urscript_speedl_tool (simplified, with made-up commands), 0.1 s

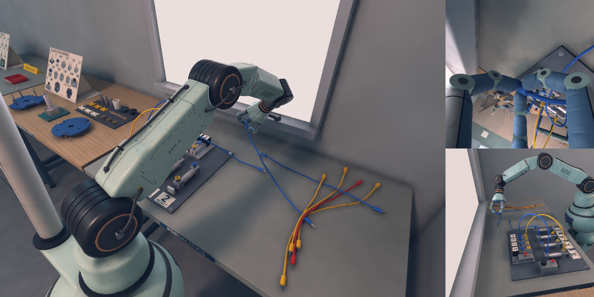R 97 542 898, -41 78 47, -57 17 -80, 12, tips 0 -13 130, 13 5 131, -12 8 131. Base. Camera 693, 0 60 80, 100 1 0

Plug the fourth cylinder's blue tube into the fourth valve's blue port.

speedl(in_tool([-0.099, 0.021, 0.044, -0.13, -0.05, 0.68]), a=5)
rq_move(255)
set_thumb([0.000, 0.000, 0.000])
set_index([0.000, 0.000, 0.000])
set_middle([0.000, 0.000, 0.000])
set_base([0.000, 0.000, 0.00])
